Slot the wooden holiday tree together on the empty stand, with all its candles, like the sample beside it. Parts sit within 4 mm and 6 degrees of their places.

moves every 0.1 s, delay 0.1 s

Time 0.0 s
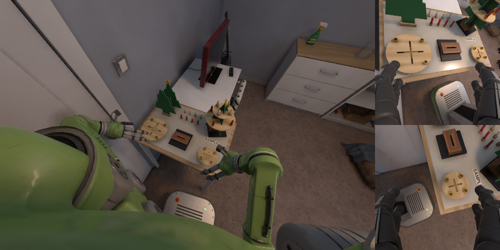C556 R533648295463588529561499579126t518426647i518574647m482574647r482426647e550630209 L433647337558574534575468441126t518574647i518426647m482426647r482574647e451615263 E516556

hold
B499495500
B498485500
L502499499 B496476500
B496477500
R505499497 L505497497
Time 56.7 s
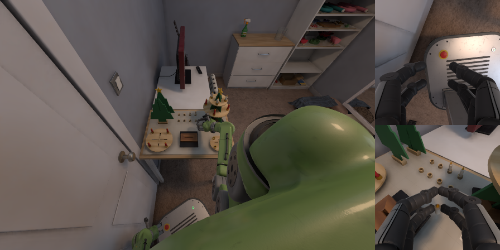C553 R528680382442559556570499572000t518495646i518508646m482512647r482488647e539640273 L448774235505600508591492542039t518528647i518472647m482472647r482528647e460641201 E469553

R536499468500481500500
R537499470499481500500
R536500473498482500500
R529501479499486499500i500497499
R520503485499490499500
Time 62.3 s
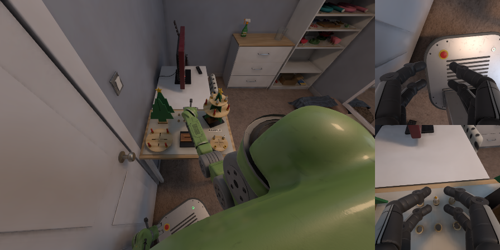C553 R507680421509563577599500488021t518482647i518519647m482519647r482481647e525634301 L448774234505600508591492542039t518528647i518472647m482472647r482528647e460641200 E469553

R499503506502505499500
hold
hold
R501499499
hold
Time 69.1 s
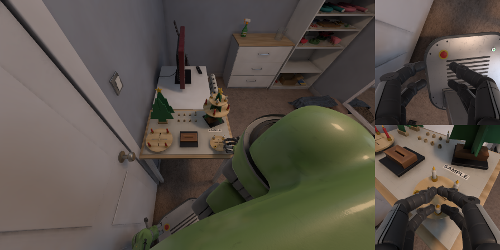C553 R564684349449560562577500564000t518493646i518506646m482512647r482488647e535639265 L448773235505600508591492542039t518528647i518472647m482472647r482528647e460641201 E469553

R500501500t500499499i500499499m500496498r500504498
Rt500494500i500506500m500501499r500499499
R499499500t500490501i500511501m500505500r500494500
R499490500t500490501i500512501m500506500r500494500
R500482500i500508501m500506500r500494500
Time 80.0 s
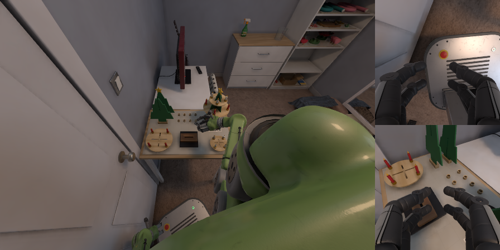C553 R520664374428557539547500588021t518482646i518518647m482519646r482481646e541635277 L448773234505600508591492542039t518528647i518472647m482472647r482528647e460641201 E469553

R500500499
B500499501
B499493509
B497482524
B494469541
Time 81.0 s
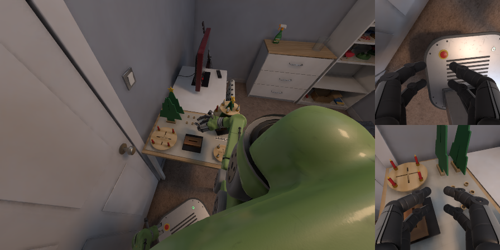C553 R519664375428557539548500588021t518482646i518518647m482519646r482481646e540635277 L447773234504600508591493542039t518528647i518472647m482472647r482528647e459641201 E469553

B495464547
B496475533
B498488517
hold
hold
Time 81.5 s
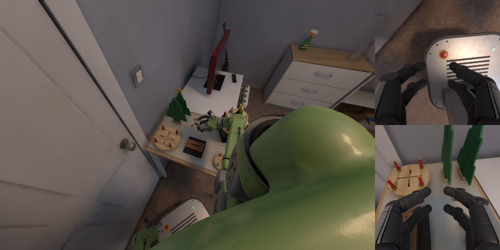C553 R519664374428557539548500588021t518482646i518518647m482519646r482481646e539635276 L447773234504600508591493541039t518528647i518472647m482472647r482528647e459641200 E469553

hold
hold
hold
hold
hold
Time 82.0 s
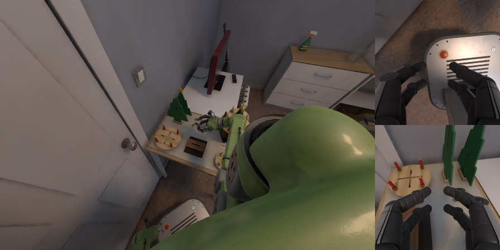C553 R520664374428557539548500588021t518482646i518518647m482519646r482481646e540635277 L448773234505600508591493542039t518528647i518472647m482472647r482528647e460641201 E469553

hold
hold
R503492500500501501500
R505486502501502501500
R500483507501501501500
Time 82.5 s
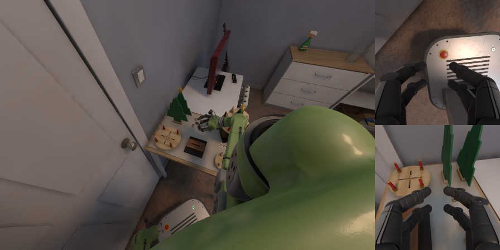C553 R521661375428556541549500587021t518482646i518518647m482519646r482481646e541634278 L448773234505600508591492542039t518528647i518472647m482472647r482528647e460641201 E469553

R491480514501499502500
R481479522501496502500
R473481527501494502500
R473488528502494503500
R476498526502495503500
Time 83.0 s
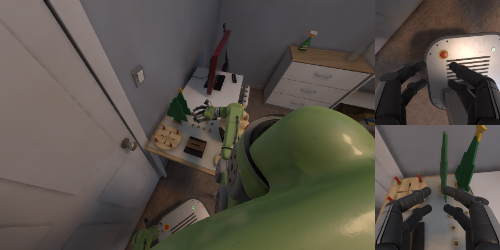C553 R511652387423552536542500591021t518482646i518518647m482519646r482481646e542631290 L448773234505600508591492542039t518528647i518472647m482472647r482528647e460641201 E469553

R477509525502496503500
R478517523502496503500
R482517519501497503500
R488513514501499502500
R494507506
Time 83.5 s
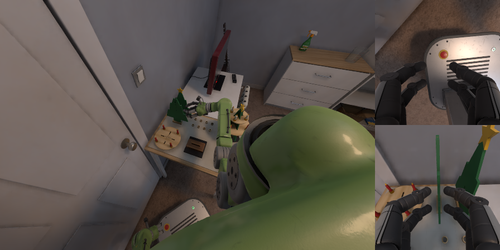C553 R500659399418547531536500593021t518482646i518518647m482519646r482481646e542629302 L448773234505600508591492542039t518528647i518472647m482472647r482528647e460641200 E469553

R498502500
hold
hold
hold
hold
R495505501
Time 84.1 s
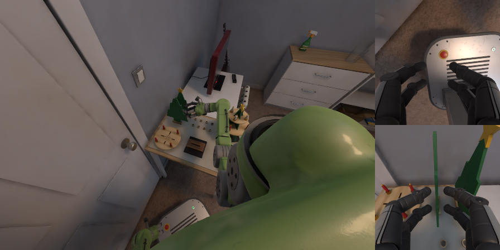C553 R499659399418547532536500593021t518482646i518518647m482519646r482481646e542630303 L448773234505600508591492542039t518528647i518472647m482472647r482528647e460641201 E469553

R489512502500500501500
R487515502
R488514503t500502500i500497500m500498500r500502500
R488514503t500504500i500495500m500496500r500505500
R489512503i500495500
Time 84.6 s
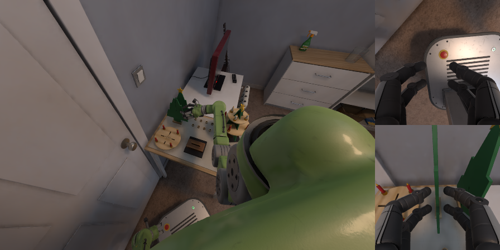C553 R494666401417546532536500593019t518483646i518517647m482518646r482482646e540631305 L448773234505600508591492542039t518528647i518472647m482472647r482528647e460641201 E469553

R494507501t500504500i500495500m500496500r500505500
R498502500t500504500i500495500m500496500r500505500
Ri500495500m500496500r500505500
Rt500504501i500495500m500496500r500505500
Rt500504501i500495500m500495500r500505500
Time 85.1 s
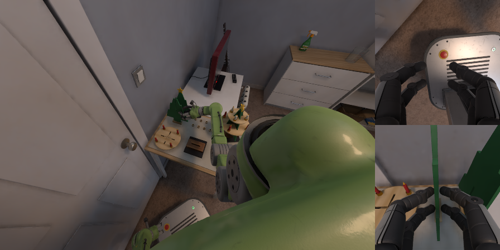C553 R491669402417546532536500593006t518489646i518510647m482512646r482489647e539631305 L448773234505600508591492542039t518528647i518472647m482472647r482528647e460641201 E469553

Rt500504500i500499500r500505500
Rt500499499m500495500r500500499
R500498499t500514493i500479489m500482491r500519490
R500492499t500526485i500462475m500465477r500535476
R500486499t500535476i500453461m500456463r500546462
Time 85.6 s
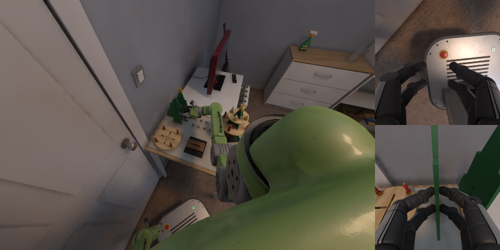C553 R491669402418547532536500593001t518491646i518508647m482508646r482491646e539631305 L448773234505600508591492542039t518528647i518472647m482472647r482528647e460641201 E469553

R500483499i500454462
R501481497t500533477m500457465r500544464
R505479491
R510476485500499500500t500532478
R518476474
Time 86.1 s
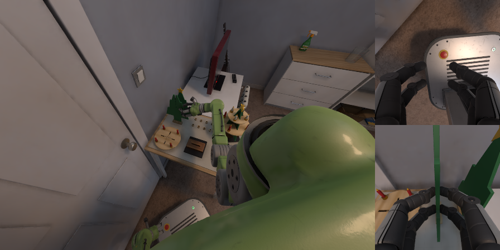C553 R493659400418547532536500593000t518493646i518508646m482508646r482493646e540630302 L448773234505600508591492542039t518528647i518472647m482472647r482528647e460641200 E469553

R525476465500498500500
R529479460500497500500
R532483458500496501500
R533490457500496501500
R532496457500497500500
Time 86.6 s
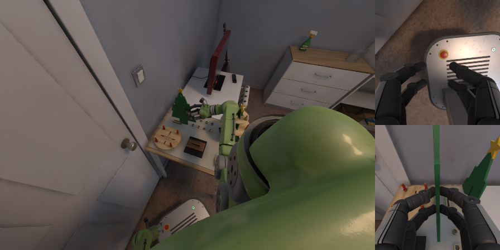C553 R508648380417547529533500594000t518493646i518508646m482508646r482493646e542631286 L448773234505600508591492542039t518528647i518472647m482472647r482528647e460641201 E469553

R529504455
R525510452500500500500
R520517453499502501500
R516522456499503501500e485505466
R512520466500502500500e487505475
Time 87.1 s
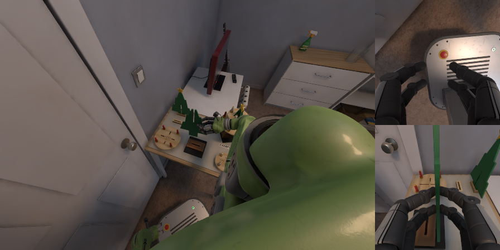C553 R522653356417547530535500594000t518493646i518508646m482508646r482493646e537632267 L448773235505600508591492542039t518528647i518472647m482472647r482528647e460641201 E469553

R508515476500501500500
R504508488
hold
hold
hold
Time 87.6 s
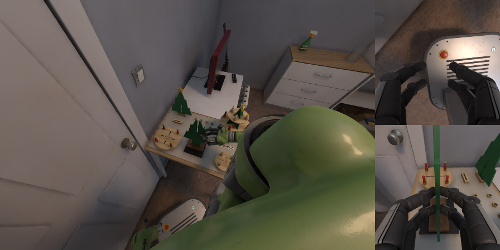C553 R525658347418547532536500593000t518493646i518508646m482508646r482493646e535632263 L448773235505600508591492542039t518528647i518472647m482472647r482528647e460641201 E469553

R500500499
R500500499500501500500
R500501500501502501500
R500501501
R500502501501502501500
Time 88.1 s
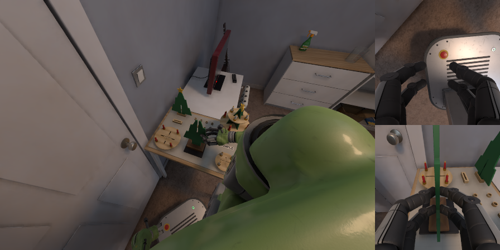C553 R525658348418546534538500593000t518493646i518508646m482508646r482493646e534633262 L448773235505600508591492542039t518528647i518472647m482472647r482528647e460641201 E469553

R500504500
R500505499
R500505500
R500505500
R499505499
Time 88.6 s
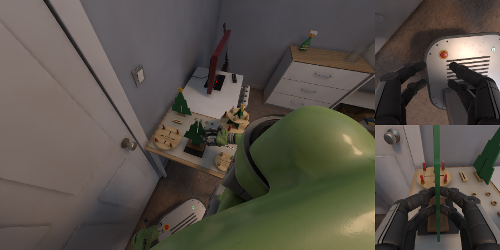C553 R525661348418545535539499592000t518493646i518508646m482508646r482493646e534633262 L448773235505600508591492542039t518528647i518472647m482472647r482528647e460641201 E469553

R500505499
R500505500
R500505500m500457464r500544465
R500505500
R500506500
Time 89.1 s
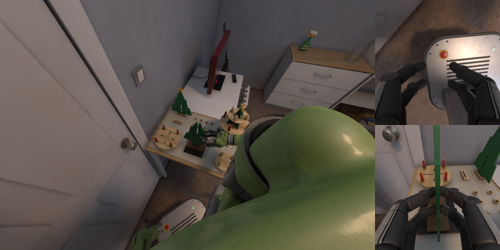C553 R525664348418545535539499592000t518493646i518508646m482508646r482493646e534634262 L448773235505600508591492542039t518528647i518472647m482472647r482528647e460641201 E469553

R500505499
hold
hold
R500500500t500529481i500457467m500460468r500540470
R500501500t500514493i500478488m500479489r500521489
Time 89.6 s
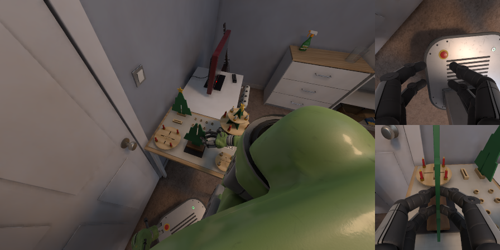C553 R525666348418545535539499592000t518493646i518508646m482508646r482493646e534634262 L448773235505600508591492542039t518528647i518472647m482472647r482528647e460641201 E469553

Rt500499500i500499500m500500501r500501500
R501499499t500499500i500501500m500501500r500499500
R508497496t500499500i500501500m500501500r500499500
R517495492t500499499i500501499m500501499r500499499
R523493490t500497499i500503499m500503499r500497499
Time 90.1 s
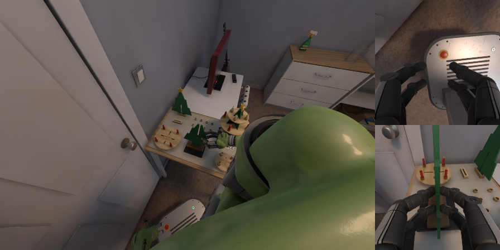C553 R529665346418545535539499592005t518490646i518510647m482511647r482490646e534634262 L448773235505600508591492542039t518528647i518472647m482472647r482528647e460641200 E469553

R523492491t500491500i500509500m500508500r500491500
R518492496500500499500t500491501i500508500m500508500
R512491504500499498500t500495501r500494501
R505487518499499497500m500502500
R498484531498499496500
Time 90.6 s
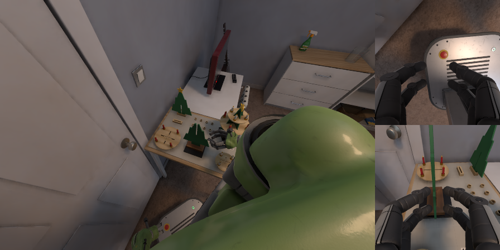C553 R537660347419547535539498592021t518482647i518518647m482518646r482482646e538632268 L448773235505600508591492542039t518528647i518472647m482472647r482528647e460641201 E469553

R491484541497500495500
R486486546497502495500
R481490548498503494500
R477494548498503493500
R475497547497503493500
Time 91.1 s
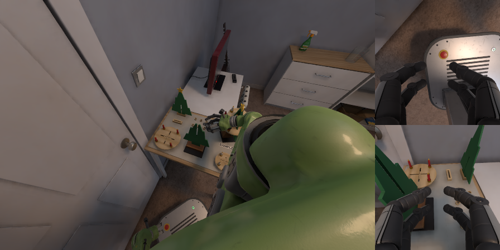C553 R529654372425558533540500592021t518482647i518519647m482518646r482482647e544630282 L448773235505600508591492542039t518528647i518472647m482472647r482528647e460641200 E469553

R474500547497502493500
R475504547498501493500
R478508547498500494500
R481514547499499495500
R483519546500498496500
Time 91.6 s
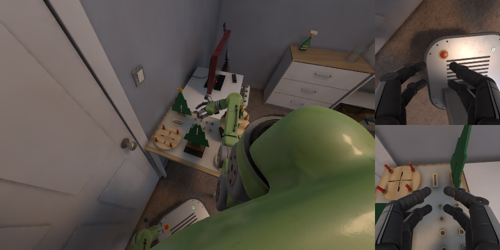C553 R517658398432567529539500592021t518482647i518519647m482518646r482482647e545625305 L448773234505600508591492542039t518528647i518472647m482472647r482528647e460641200 E469553

R485523543500498497500
R487525539500499498500
R490522530500499498500
R494516519
R497508509
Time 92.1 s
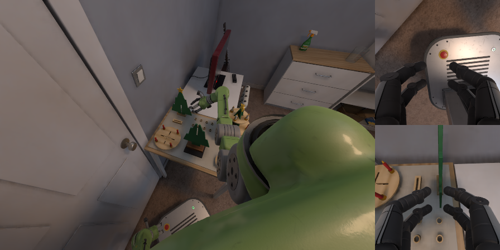C553 R511670417433570525536501593021t518482647i518519647m482518646r482482647e544617324 L448773234505600508591492542039t518528647i518472647m482472647r482528647e460641200 E469553

hold
hold
hold
hold
R492502501500500501500
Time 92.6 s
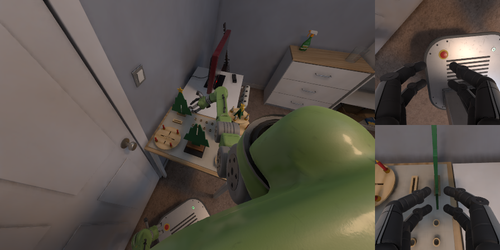C553 R510670418433570526536500593021t518482647i518519647m482518646r482482647e544617325 L448773234505600508591492542039t518528647i518472647m482472647r482528647e460641200 E469553

R485504504
R482505505
R481505505t500503500i500497500m500498500r500503500
R481504505t500505500i500495500m500496500r500505500
R484502505501500500500r500505500
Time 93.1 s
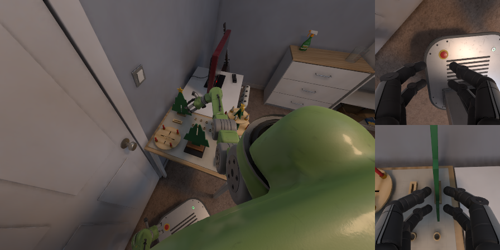C553 R501673421432569526536501593017t518484647i518517647m482517646r482484647e540615329 L448773234505600508591492542039t518528647i518472647m482472647r482528647e460641200 E469553

R491502502t500505500i500495500m500496500r500505500
R497500500t500505500i500495500m500496500r500505500
Rt500505500i500495500m500496500r500505500
Rt500505500i500495500m500496500r500505500
Rt500505500i500495500m500496500r500505500
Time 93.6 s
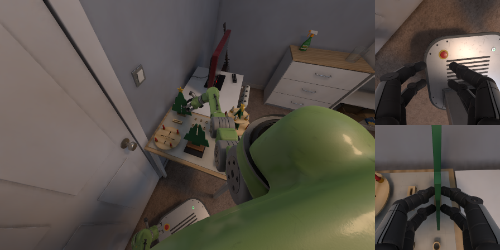C553 R499674422433569526536500593004t518491647i518511647m482511646r482490647e539614330 L448773234505600508591492542039t518528647i518472647m482472647r482528647e460641200 E469553

Rt500499500i500500499m500496501r500506500
Rt500507496i500488495m500490496r500510495
R500498499t500520488i500470482m500472483r500528482
R500493499t500532478i500456467m500458467r500542466
R499486499t500534476i500455463m500456463r500544462
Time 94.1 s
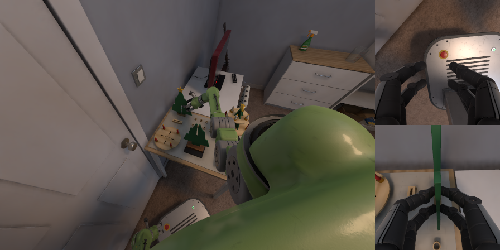C553 R499673422433569526536500593000t518493646i518509646m482509646r482493646e539614330 L448773234505600508591492542039t518528647i518472647m482472647r482528647e461641200 E469553

R500482498t500533477m500457465r500544463
R501480498r500543464
R505477497500504500500t500532478i500455464
R509476494500508500500e501511482
R514476491500513500500e502516475
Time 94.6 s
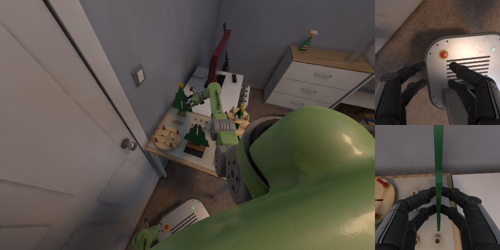C553 R501662421435569530542500591000t518494645i518509646m482508646r482494646e539616325 L448773234505600508591492542039t518528647i518472647m482472647r482528647e461641200 E469553

R518474490500517500500e502516471
R520473489500518501500
R521473489500519501500
R521474489500519500500
R520475489500518500500
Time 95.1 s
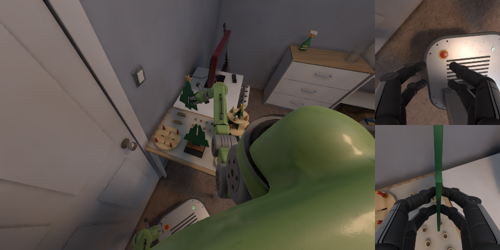C553 R512649416449569551571500571000t518494645i518509646m482508646r482494646e540623310 L448774234505600508591492542039t518528647i518472647m482472647r482528647e460641201 E469553

R520475490500519500500
R520474490500519500500
R520474489500519500500
R520475489500519500500
R520475490500519500500
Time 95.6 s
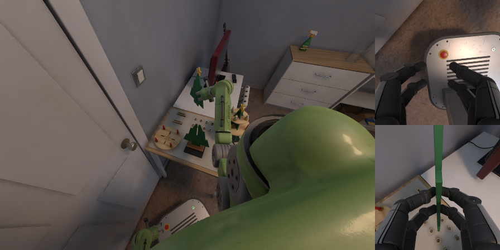C553 R525635411470569566591500541000t518494645i518509646m482508646r482494646e539624300 L448774234505600508591492542039t518528647i518472647m482472647r482528647e460641201 E469553

R520474490500518500500
R519474490500518500500
R519477491500518499500
R515481493500514499500
R510486495500510500500
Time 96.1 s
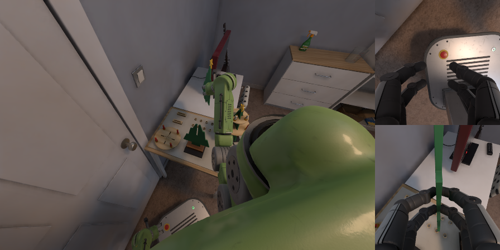C553 R536623407493569572600500509000t518494645i518509646m482508646r482494646e538621297 L448774234505600508591492542039t518528647i518472647m482472647r482528647e460641201 E469553

R505492497
hold
hold
hold
R500497499 L500498499
R500491499e500494501 L500491499e500492500
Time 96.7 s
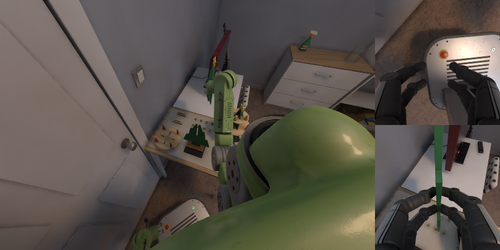C553 R537621407496569572600500505000t518494645i518509646m482508646r482494646e538620297 L448773234505600508591492542039t518528647i518472647m482472647r482528647e460641200 E469553

R500482498e500486501 L500483500e500483500
R500475498e500479501 L501477499e501479497
R500475499e500478501 L500475499e502478496
R500476499e500478501 L500477499e501478499
R500478498e500479499 L500479500e500479501
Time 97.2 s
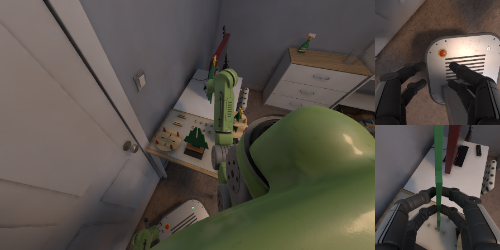C553 R537619407496569572600500505000t518494645i518509646m482508646r482494646e538619298 L448772234505600508591492542039t518528647i518472647m482472647r482528647e461639199 E469553

R500481499e500480498 L500482499e498480503
R499488499e499485497 L500488500e497485506
hold
L500500499
hold
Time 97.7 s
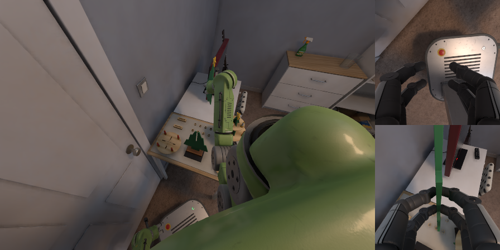C553 R537621407496569572600500505000t518494645i518509646m482508646r482494646e538621298 L448773234505600508591492542039t518528647i518472647m482472647r482528647e460641201 E469553

Rt500531478m500457464r500543465
hold
B499502499
B497509498
R500498498 B495520495
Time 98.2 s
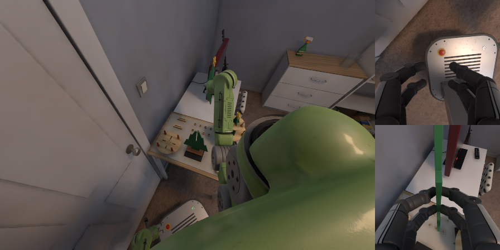C553 R537621406496569572600500505000t518494645i518509646m482508645r482494646e537620297 L447773234504600508591493542039t518528647i518472647m482472647r482528647e459641200 E469553

B492531492
B489541490
R495495494501501499500 B487549489
B485555487
B484560485
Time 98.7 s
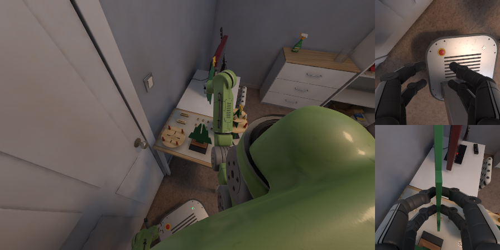C553 R536620406497569572600500505000t518494645i518509646m482508645r482494646e537620297 L448773234505600508591492542039t518528647i518472647m482472647r482528647e460641201 E469553

B484562485
B484561485
B484559485
B485556486
B486551488
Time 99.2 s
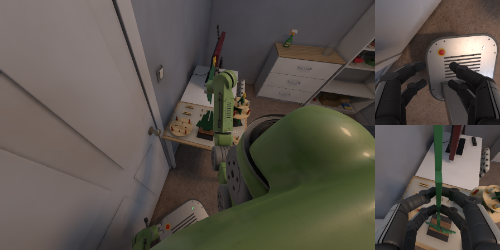C553 R537620407497569572600500504000t518494645i518509646m482508645r482494646e538620298 L448773235505600508591492541039t518528647i518472647m482472647r482528647e460641201 E469553

R501500500 B488543490
B491534492
B494524494
B497513496
hold
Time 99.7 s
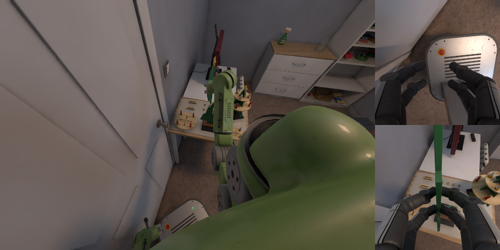C553 R538620407497569572600499504000t518494645i518509646m482508645r482494646e539621299 L449773236505600509591492541039t518528647i518472647m482472647r482528647e462641202 E469553

hold
hold
hold
hold
hold
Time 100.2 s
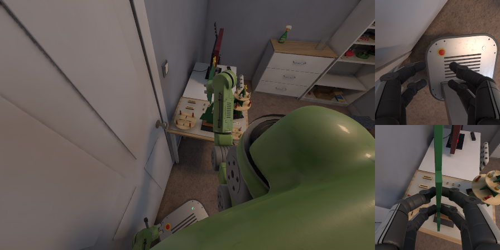C553 R537621407497569572600500505000t518494645i518509646m482508645r482494646e537620297 L448773234504600508591493542039t518528647i518472647m482472647r482528647e460641200 E469553

hold
hold
hold
R505497498500504500500
R509494494501508500500
